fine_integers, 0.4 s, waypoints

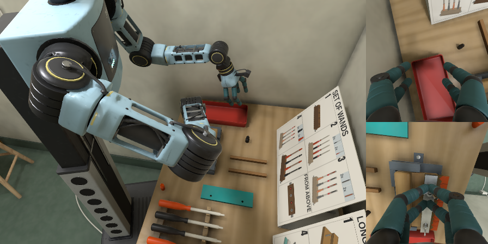R 319 -26 69, 0 0 -100, -98 22 0, 0, tips 19 -3 130, 19 8 131, -19 6 130, -19 -6 131. L 536 172 131, 39 -13 -91, -54 -83 -11, 62, tips 19 39 131, 19 -39 131, -19 -39 131, -19 40 131. Base. Camera 276 -602 837, 1 69 -73, 99 -10 -7
31915,-2577,6903,19606,-24538,-21,0,1855,-300,13024,1857,785,13133,-1857,557,13047,-1857,-570,13074,53648,17213,13147,29232,-9073,6531,6225,1857,3924,13119,1857,-3922,13141,-1857,-3921,13141,-1857,4001,13128,0,0,0

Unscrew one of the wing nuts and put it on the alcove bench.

31704,-2537,8585,12314,-28879,-30,1139,1876,-1506,13141,1857,1571,13108,-1857,1586,13143,-1857,-1511,13074,53645,17225,13150,29229,-9072,6524,6276,1857,3952,13039,1857,-3916,13148,-1857,-3915,13148,-1857,4014,13049,8,6,1
